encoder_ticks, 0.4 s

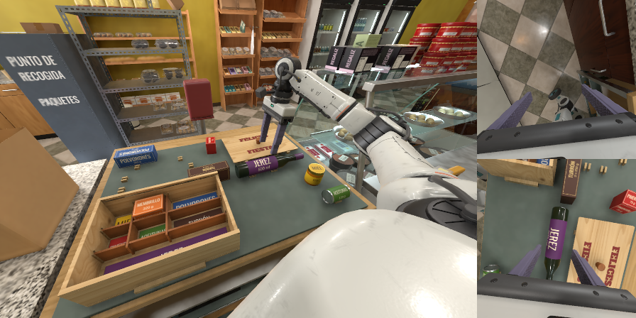R joints 67 69 -44 82 -96 110 -61, 460 -478 138, 4 12 -99, 94 -33 0, 78. L joints 117 118 -100 132 -90 108 -104, 217 466 93, 0 0 -100, 87 -50 0, 128. Torso joints 373. Base. Head -40 38. Camera 136 -55 475, 60 -51 -62, -64 -77 0
2810,2828,1552,2981,959,3295,1357,78,3378,3389,908,3555,1028,3282,864,128,373,0,0,2048,1593,2481

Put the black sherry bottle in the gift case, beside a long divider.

2776,2851,1551,2994,967,3261,1353,78,3378,3389,909,3556,1028,3282,865,128,373,0,0,2048,1594,2481
